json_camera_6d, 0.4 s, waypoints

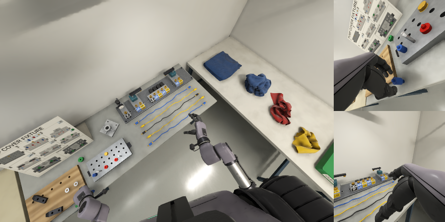R 133 80 693, -48 -15 87, 32 -95 2, 96, tips 15 -12 123, 26 105 124, 5 106 125, -16 106 122, -40 102 103. L -498 528 712, -25 63 73, 79 57 -22, 34, tips 15 -22 124, 23 -71 125, 5 -72 125, -11 -40 66, -27 -38 59. Base. Camera 1765, 0 -36 -93
{"right": {"position": [0.133, 0.080, 0.693], "rotation": [-0.818, -0.286, -0.499, 0.322, -0.947, 0.016], "gripper": 0.096, "thumb": [0.015, -0.012, 0.123], "index": [0.026, 0.105, 0.124], "middle": [0.005, 0.106, 0.125], "ring": [-0.016, 0.106, 0.122], "little": [-0.040, 0.102, 0.103]}, "left": {"position": [-0.498, 0.528, 0.712], "rotation": [0.557, -0.524, 0.645, 0.792, 0.570, -0.221], "gripper": 0.034, "thumb": [0.015, -0.022, 0.124], "index": [0.023, -0.071, 0.125], "middle": [0.005, -0.072, 0.125], "ring": [-0.011, -0.040, 0.066], "little": [-0.027, -0.038, 0.059]}, "base": [0.000, 0.000, 0.000]}

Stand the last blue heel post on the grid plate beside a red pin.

{"right": {"position": [0.133, 0.080, 0.693], "rotation": [-0.818, -0.286, -0.500, 0.322, -0.947, 0.016], "gripper": 0.096, "thumb": [0.015, -0.012, 0.123], "index": [0.026, 0.105, 0.124], "middle": [0.005, 0.106, 0.125], "ring": [-0.016, 0.106, 0.122], "little": [-0.040, 0.102, 0.103]}, "left": {"position": [-0.497, 0.536, 0.735], "rotation": [0.561, -0.530, 0.636, 0.791, 0.570, -0.222], "gripper": 0.024, "thumb": [0.015, -0.027, 0.124], "index": [0.023, -0.066, 0.125], "middle": [0.005, -0.065, 0.125], "ring": [-0.011, -0.040, 0.066], "little": [-0.027, -0.037, 0.059]}, "base": [0.000, 0.000, 0.000]}
